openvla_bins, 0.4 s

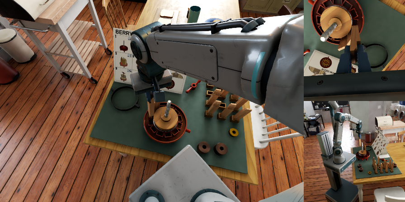R -2 -14 508, 0 49 87, -95 27 -15, 10. Base. Head 52 61. Camera 763, 0 -49 -87

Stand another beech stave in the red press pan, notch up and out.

128 159 182 127 142 153 0 128 128 128 128 128
